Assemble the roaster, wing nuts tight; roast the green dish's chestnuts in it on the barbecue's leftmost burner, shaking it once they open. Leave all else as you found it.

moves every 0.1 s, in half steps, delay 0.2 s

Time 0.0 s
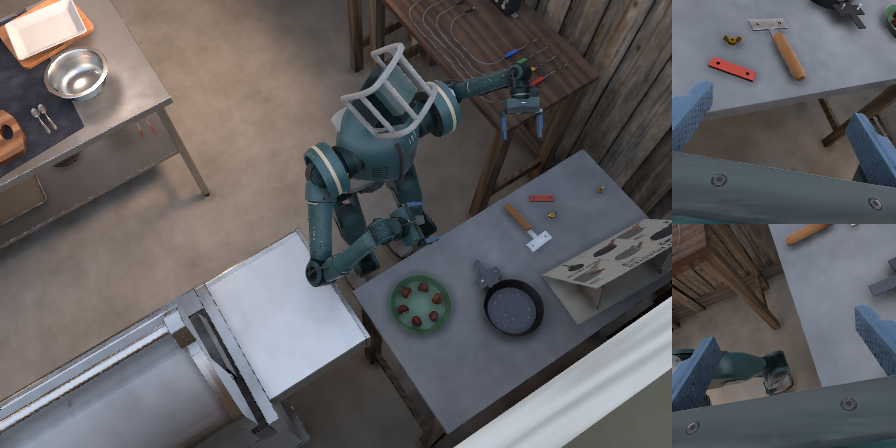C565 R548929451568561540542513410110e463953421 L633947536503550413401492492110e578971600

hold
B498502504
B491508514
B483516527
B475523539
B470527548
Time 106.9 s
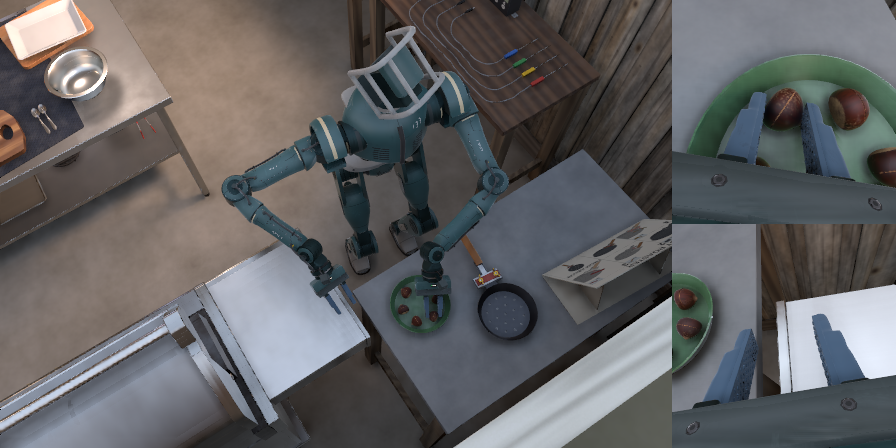C565 R482959392548558434419500442046e399917476 L553984392504567426400500494030e601935487

L525420502502496499500
L548444504503492500500
L576470507504486502500
L593488509504482502500
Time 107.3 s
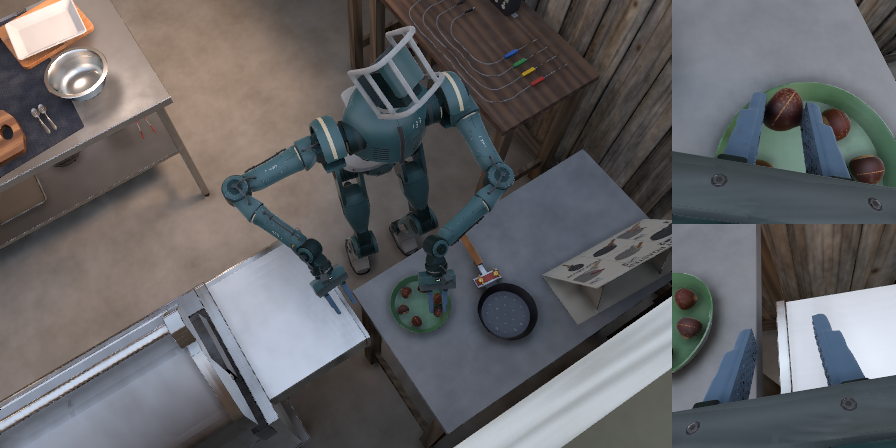C565 R482959392548558434419500442046e399917476 L557970392506567426400500492030e604928487

L601496509506482501500
L603498511506482501500
L604498510506482501500
L604498510506482501500
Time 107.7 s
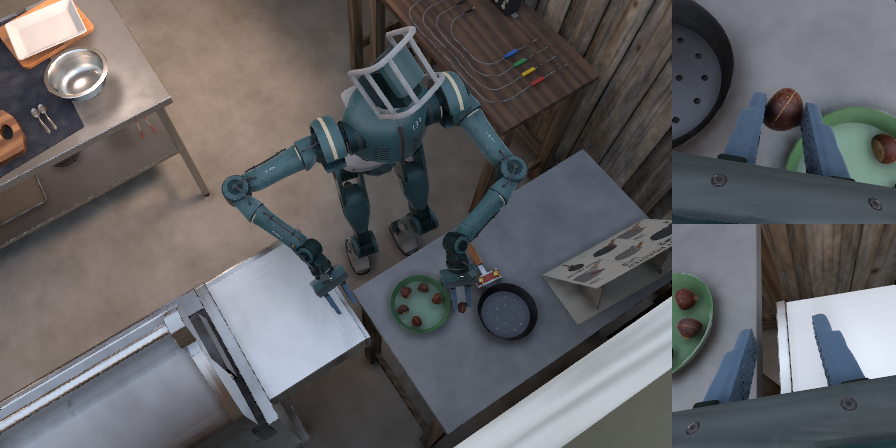C565 R482959392548558434419500442046e399917476 L577967394515570430402500479030e614926492

L604496510506480501500
L604496510504480502500e532490526
L603496511504482502500e529488523
L596498509504484499500e523488518
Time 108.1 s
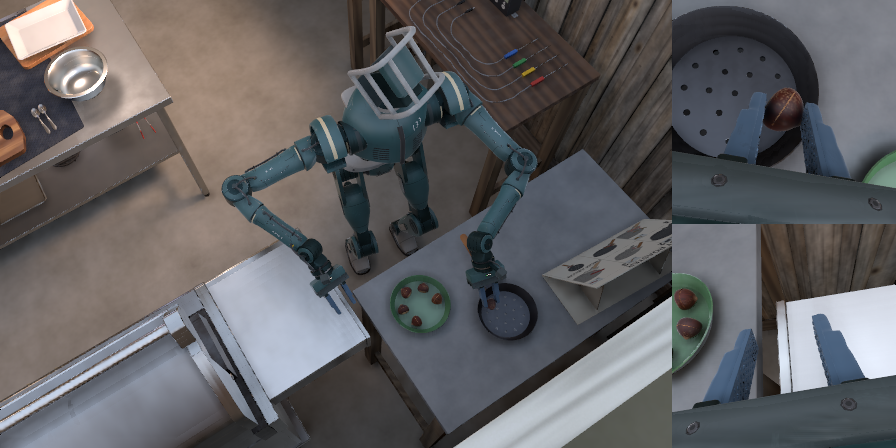C565 R482959392548558434419500442046e399917476 L600966397524573436406500465030e622925497

L559500505503490500500e513498513
R500500500 Le504502505
L501500502
hold
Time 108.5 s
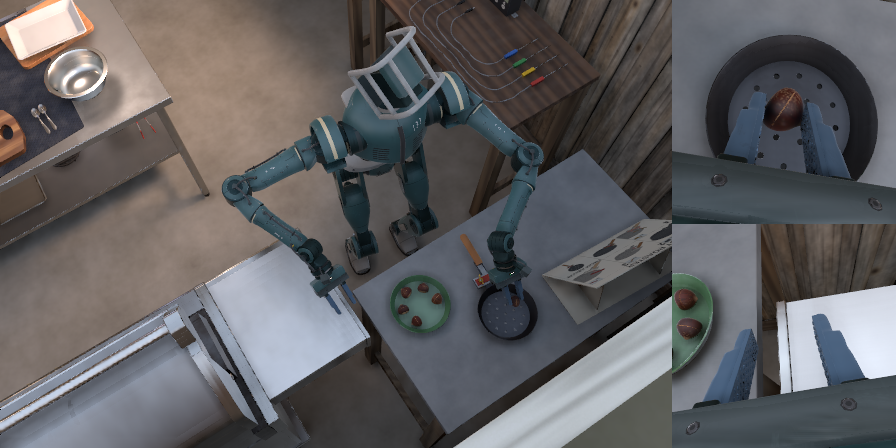C565 R482959392548557434419500442046e399917476 L616966399529574440410500457030e627923502

hold
hold
hold
L497500500
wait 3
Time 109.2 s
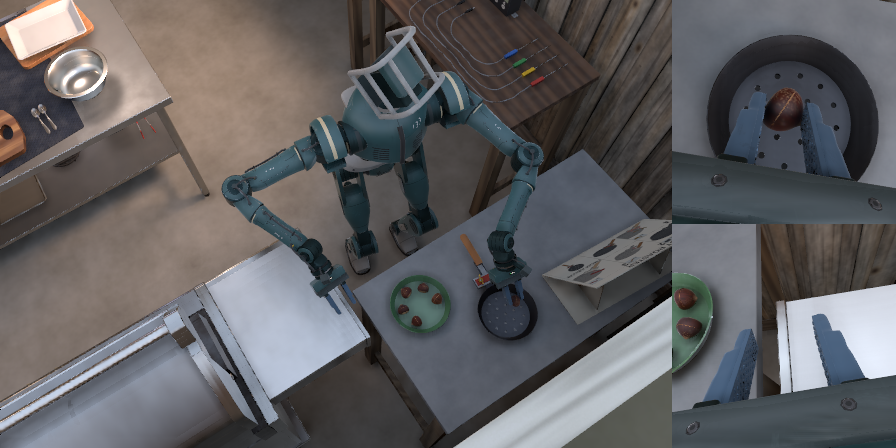C565 R482959392548558434419500442046e399917476 L616966399529574440410500457030e627923502

L518518469
L535538439
L535556439500498500500
L525564458
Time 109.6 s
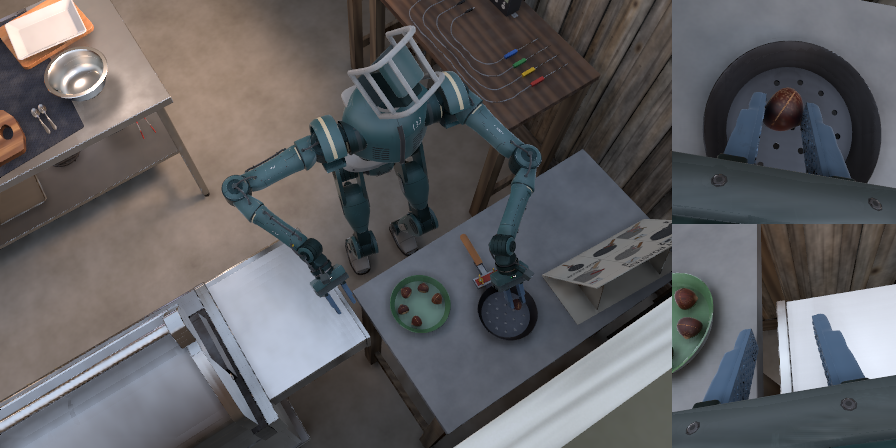C565 R482959392548557434419500442046e399917476 L618969394529575440410500457030e625924500

L513562479
L504552492499500498510
L500530500499500498507
hold
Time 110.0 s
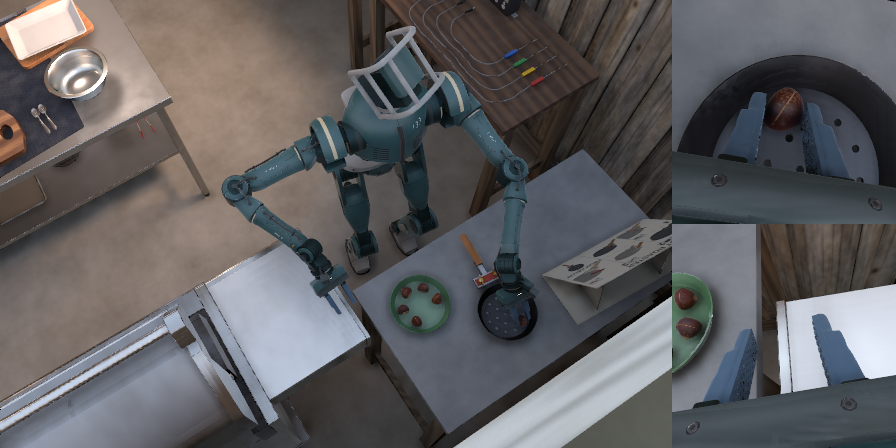C565 R482959392548558434419500442046e399917476 L623982387529575440410500456030e616930494

L500500500
hold
hold
hold
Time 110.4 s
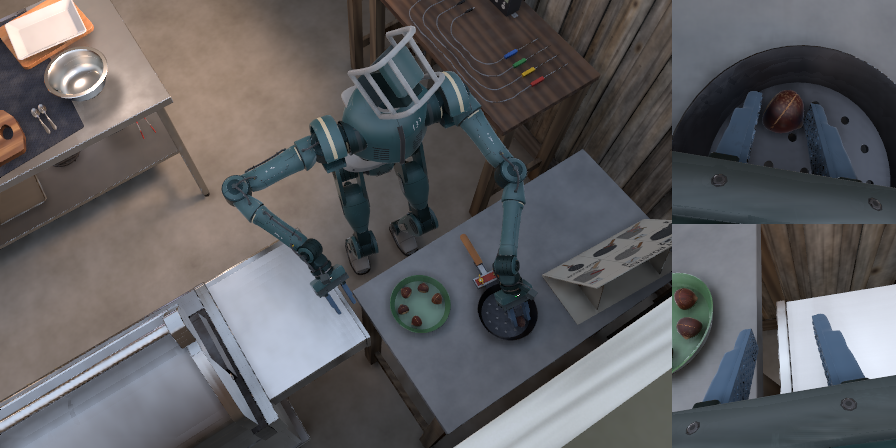C565 R482959392548558434419500442046e399917476 L623984387530574440410500456037e615931494

L500458500
L496422501500502500510
L479420499500506500500
L455446499500510500500
L429472499497514500500
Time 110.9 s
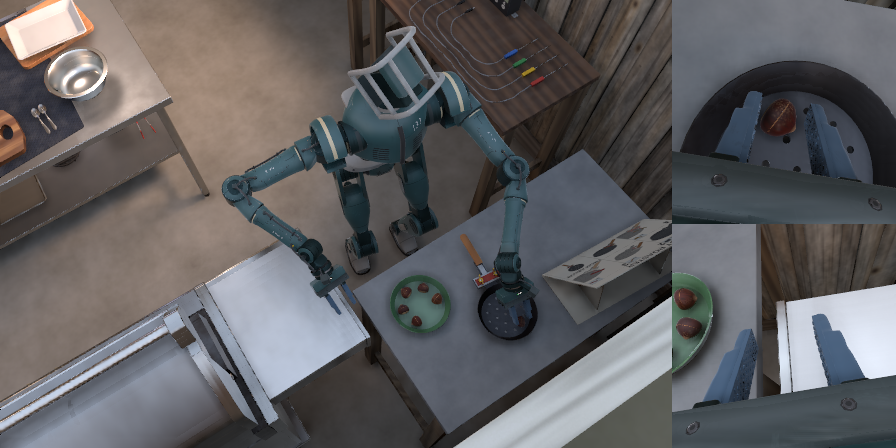C565 R482959392548558434419500442046e399917476 L622976387530574440410500456037e617928494

L409492500497516500500
L401500499497518500500
L398500499497520500500
L398502499496520501500e480498485
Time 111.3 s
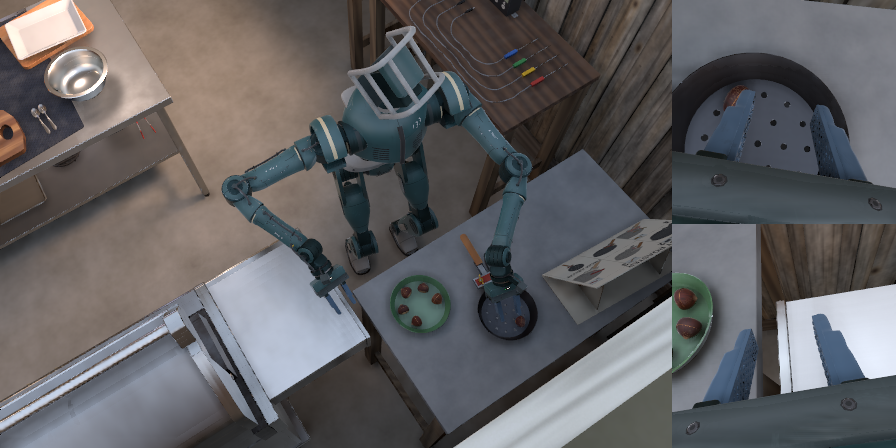C565 R482959392548558434419500442046e399917476 L608968387524573436406500465047e617925494

L398502499496520501500
L398500499497520500500
L398500499497520500500
L398502499496520498500
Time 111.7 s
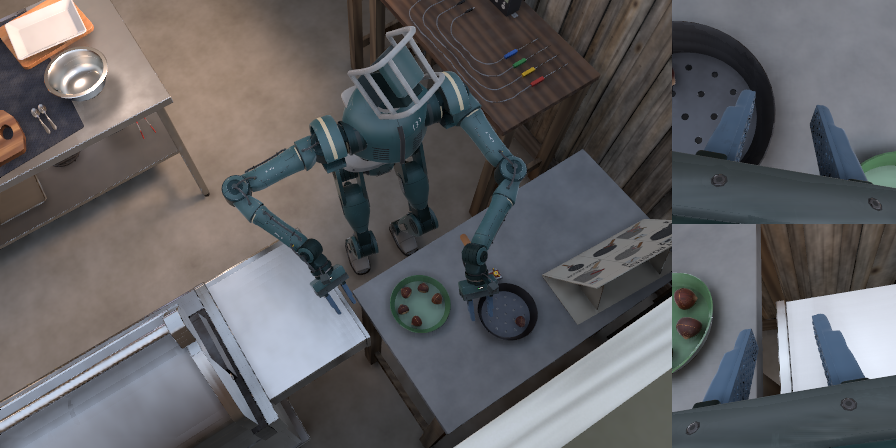C565 R482959392548558434419500442046e399917476 L586968386514571431402499480047e613925491

L398502499494520499500
L398500502496520501500
L399500501497520500500
L398500499497520500500
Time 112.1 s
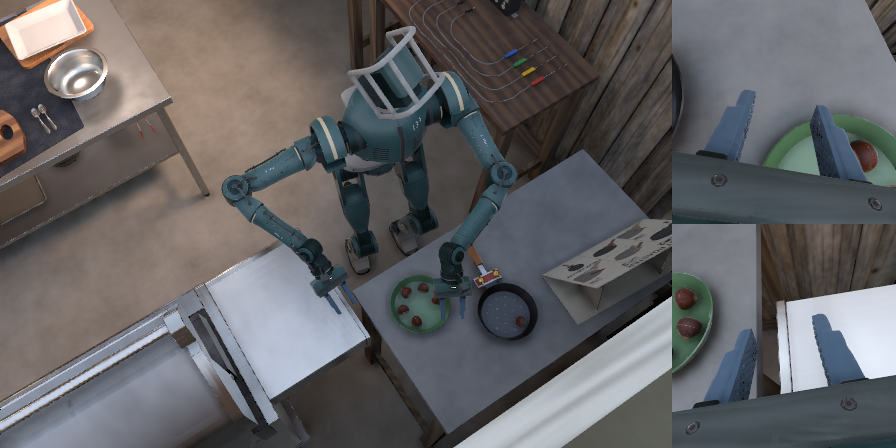C565 R482959392548558434419500442046e399917476 L563968386504569428400500494047e605926487

L405502501497518500500
L442500502497510500500
L480500501498504501500
L502500499
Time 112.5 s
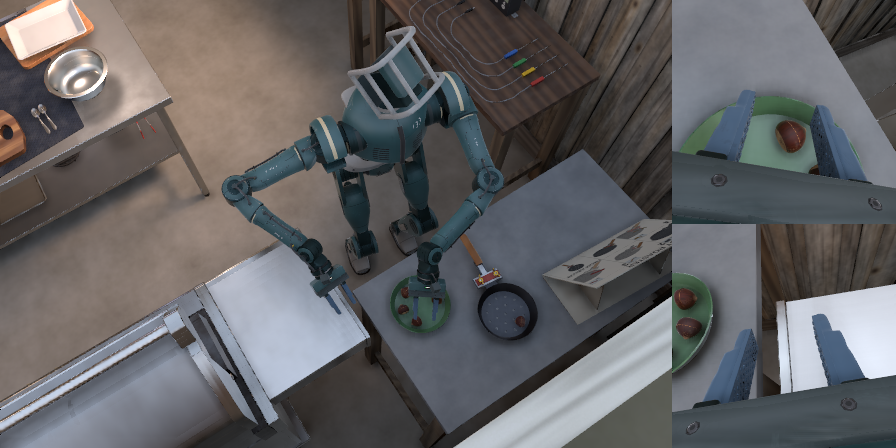C565 R482959392548558434419500442046e399917476 L542969386493568427400500509047e594928483

hold
L500506500500500500494
L500536500
L502568499
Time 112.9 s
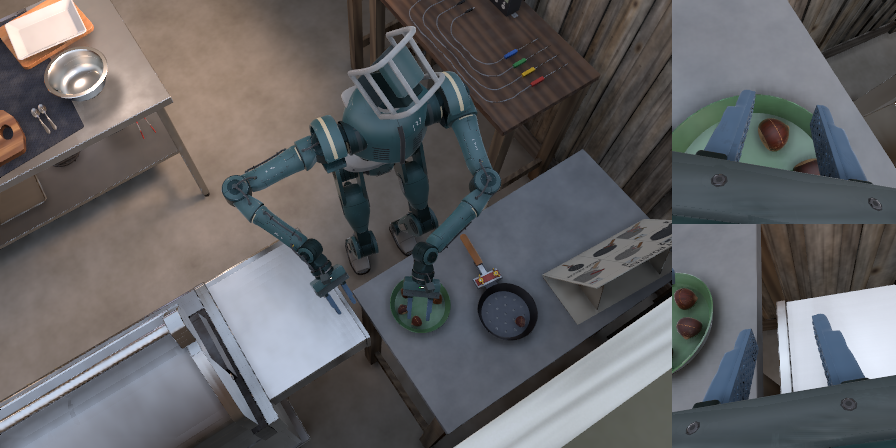C565 R482959392548558434419500442046e399917476 L539969386492567426401500511047e593928483

L500572500
L498554501
L498528501
hold
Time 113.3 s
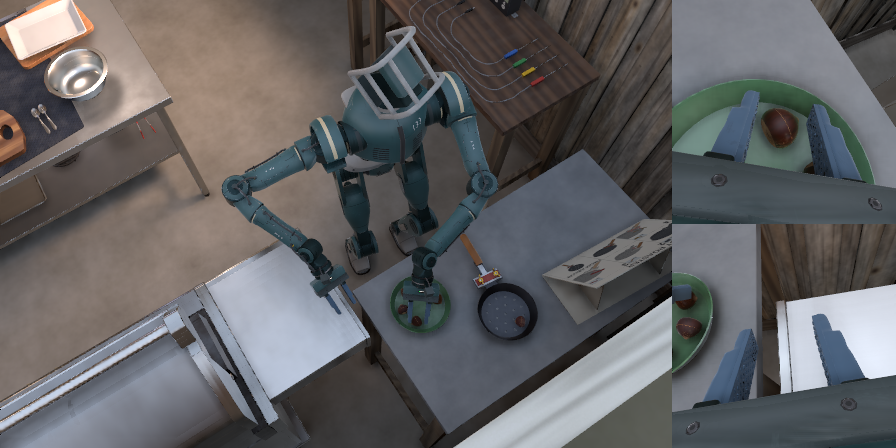C565 R482959392548558434419500442046e399917476 L539980386492567426401500511041e591934484

hold
L501500502500498500460
hold
hold
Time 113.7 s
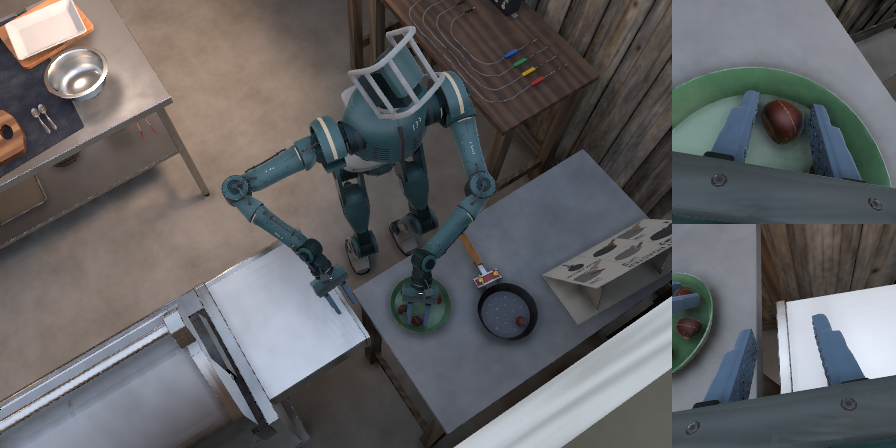C565 R482959392548558434419500442046e399917476 L539983386492567426401500511041e591936484

hold
hold
hold
L502456499e508472494
L509416498e520450493
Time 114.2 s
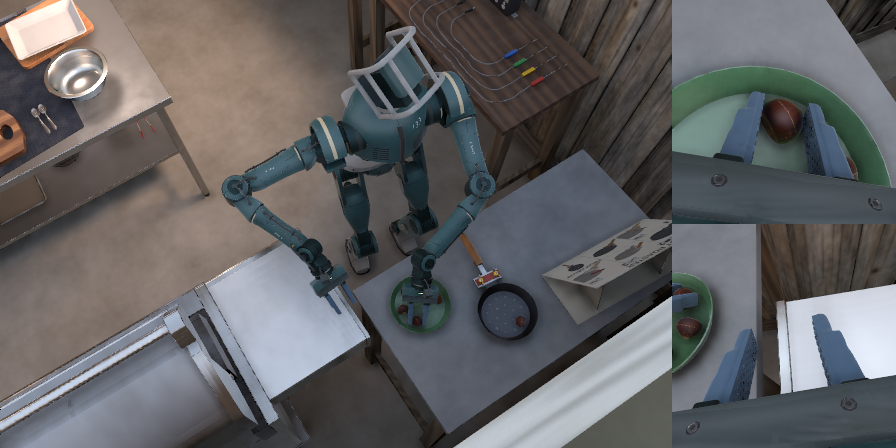C565 R482959392548558434419500442046e399917476 L539983386492567426401500510033e591936484

L531418497502494499500
L557450497503488500500
L585476492504482502500
L603492490506478501500
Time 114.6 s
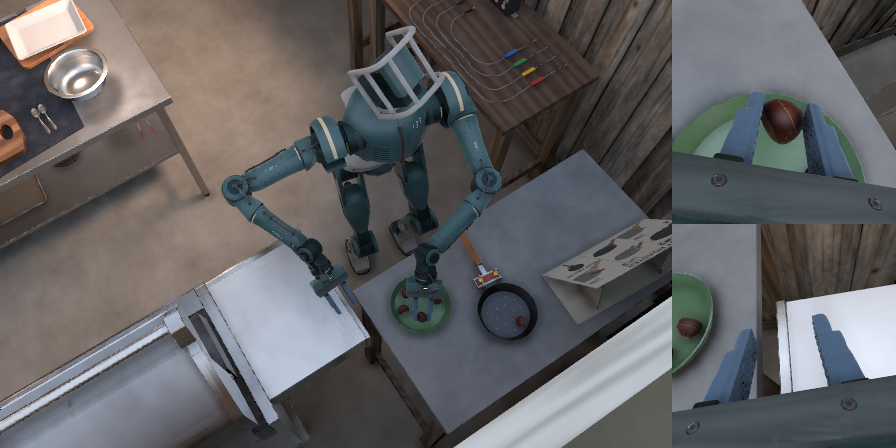C565 R482959392548557434419500442046e399917476 L544969385495567426400500507033e594928483

L610500489506476501500
L610502489503476500500
L612502490504474499500
L613500492506474501500
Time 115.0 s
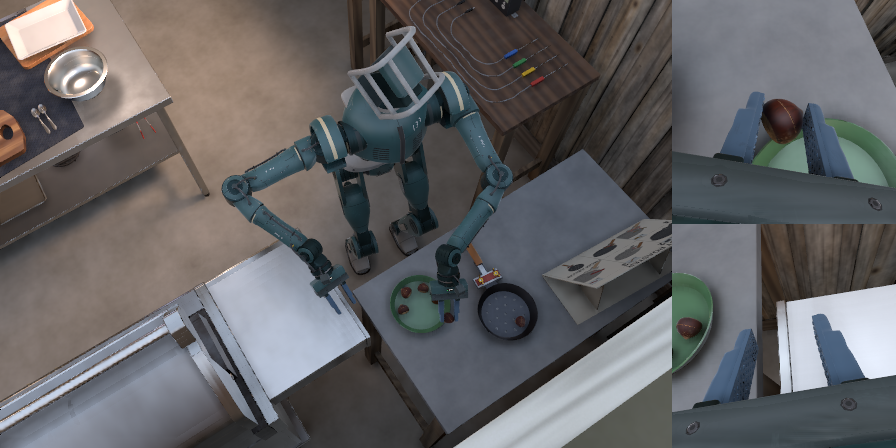C565 R482959392548558434419500442046e399917476 L566968383506570429400499491033e602926486

L612500490506476501500
L612500490504476499500
L609502490503476500500
L600508492503478500500
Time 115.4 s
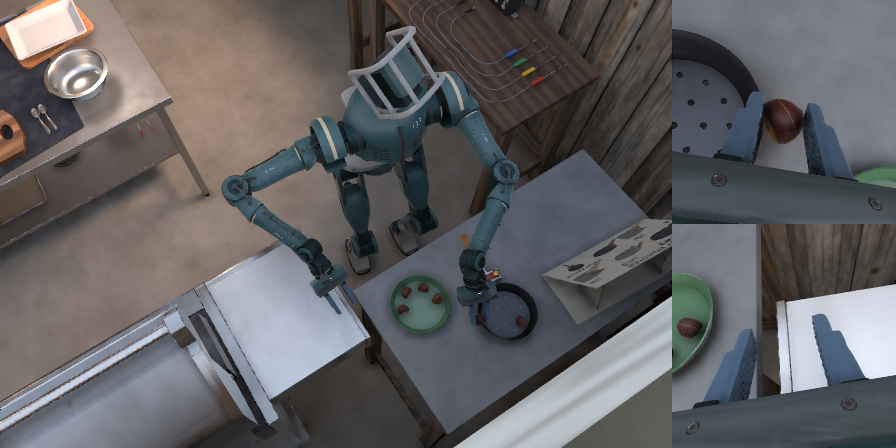C565 R482959392548558434419500442046e399917476 L591968382519573434404500472033e607925488

L571536495503484500500
L541564497502490499500
L517572499
L504562499500500500510
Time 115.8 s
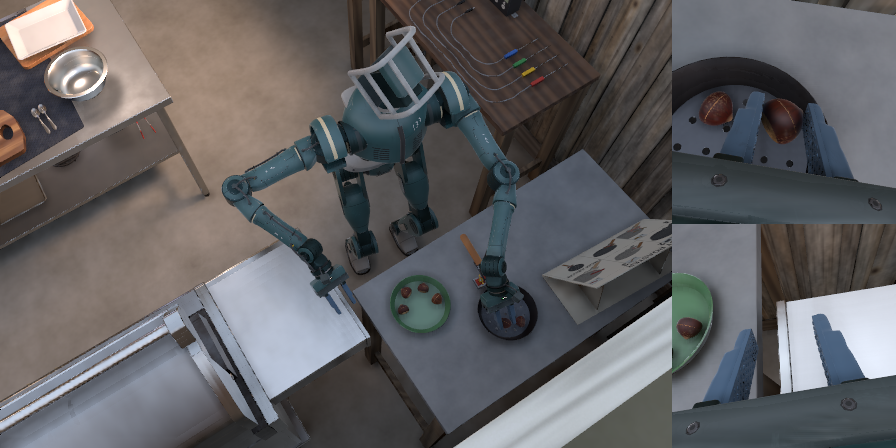C565 R482959392548558434419500442046e399917476 L609973381527574439409500459033e608926488

L497536500500500500507
L498512501500500500500
hold
hold
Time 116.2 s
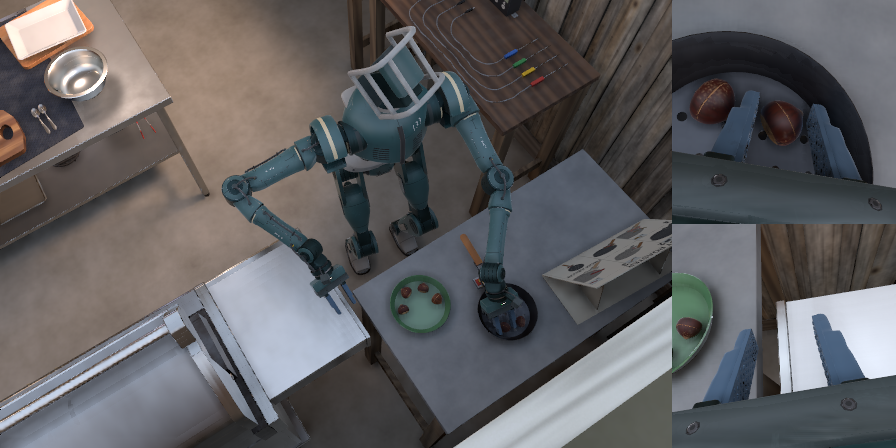C565 R482959392548558434419500442046e399917476 L610984380528574439409500458040e604931487

hold
L500460500
L497422503500502500509
L481420511498508501500
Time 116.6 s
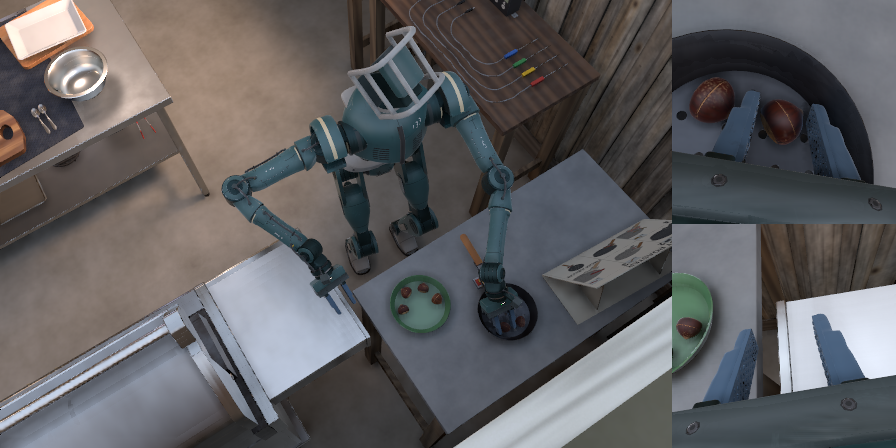C565 R482959392548558434419500442046e399917476 L610983381528575440409500458040e604932488

L458446522498514501500
L436472532497522500500
L420492541497530500500e542496525
L412502547497532500500
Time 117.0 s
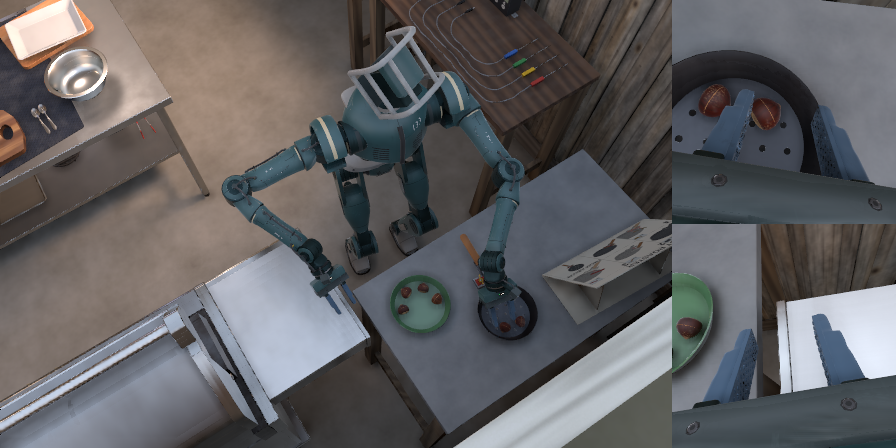C565 R482959392548558434419500442046e399917476 L604968384523574436406500465049e611925490

L409502547496532501500
L406504547496532501500
L406502547496534501500
L408502548496534501500
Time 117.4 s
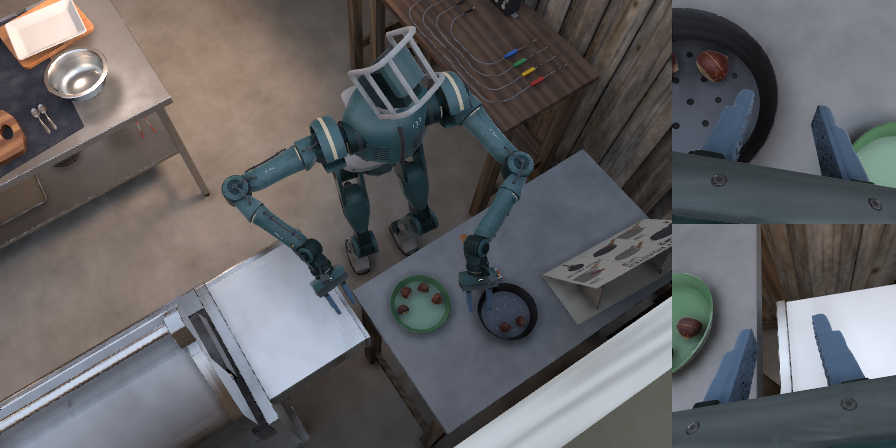C565 R482959392548558434419500442046e399917476 L585968393508571430401499488049e619926495

L410502549496532501500
L410502549497532500500
L408502548497532500500e499498498
L408502548496532501500
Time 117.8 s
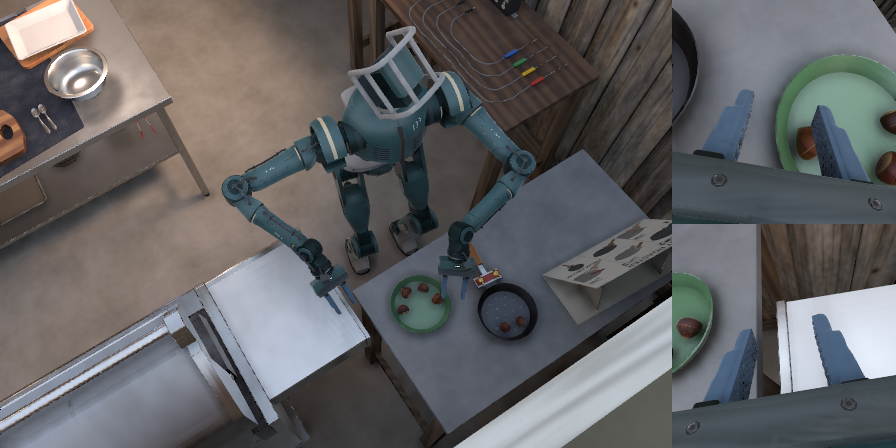C565 R482959392548558434419500442046e399917476 L565968404490569428401499513049e622928498

L416500546496530501500
L448500528497520500500
L482500510
hold
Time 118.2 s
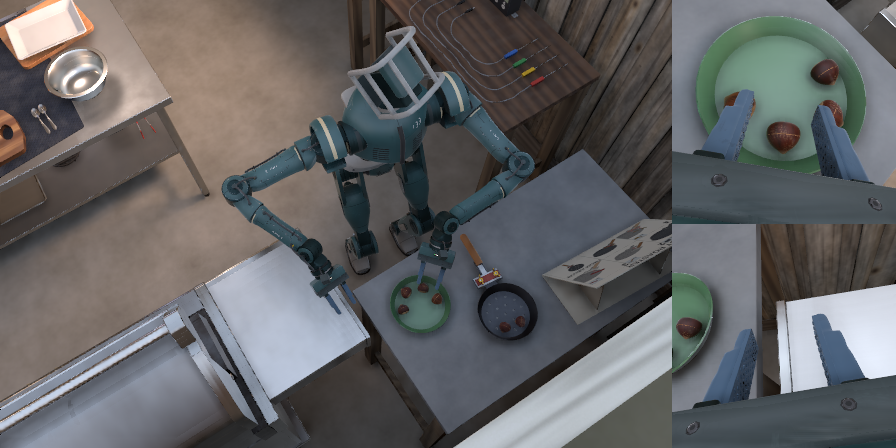C565 R482959392548558434419500442046e399917476 L547968414474567430406500534049e621929497

L500500500501500502500
hold
hold
L499538498500500500495
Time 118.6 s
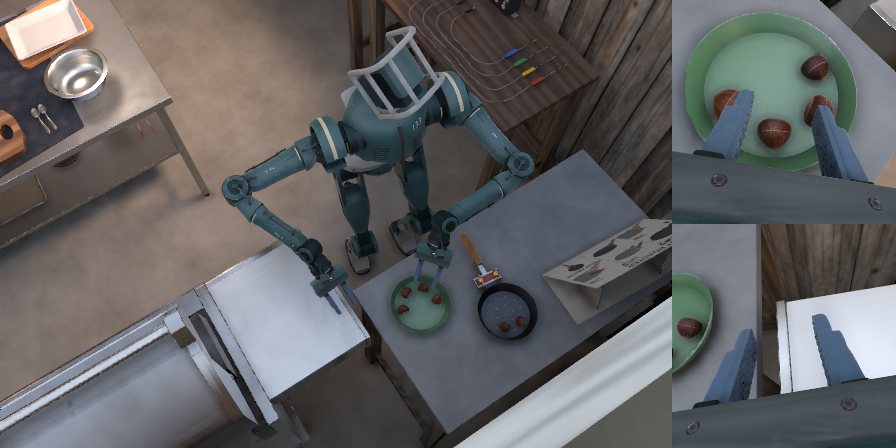C565 R482959392548558434419500442046e399917476 L546968414473567431407500536049e621929497

L497572497
L497576497
L499554498e493526504
L500528500
